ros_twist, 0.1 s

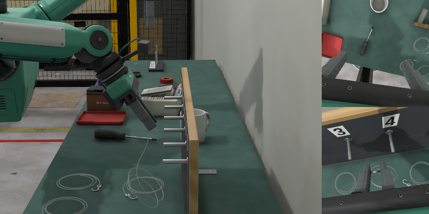R 465 -508 227, 56 -5 -82, -10 -99 -1, 19. L 500 -17 389, 0 0 -100, 0 -100 0, 110. Camera 392 -1612 576, 8 96 -27, 100 -9 -1

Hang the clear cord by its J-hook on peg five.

right_twist: {linear: {x: -0.011, y: -0.191, z: 0.007}, angular: {x: 0.00, y: 0.00, z: 0.00}}
right_gripper: {position: 0.015}
left_twist: {linear: {x: 0.000, y: 0.002, z: 0.000}, angular: {x: 0.00, y: 0.00, z: 0.00}}
left_gripper: {position: 0.110}
